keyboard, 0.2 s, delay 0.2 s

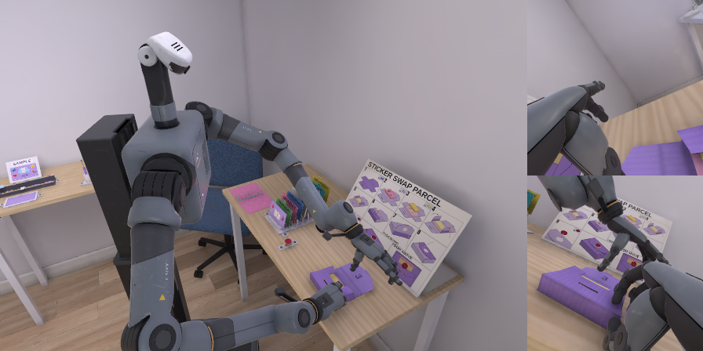R 165 831 652, 25 86 45, 82 -43 38, 7, tips 17 30 108, 26 64 108, 6 44 71, -13 41 63. L 307 801 712, 15 95 -27, -67 29 69, 96, tips 16 27 115, 33 -143 97, 6 -99 125, -17 -100 121. Base. Camera 852, -2 50 86, 100 5 0

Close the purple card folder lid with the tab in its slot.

R> x7 L> d4 w10 k1 e1
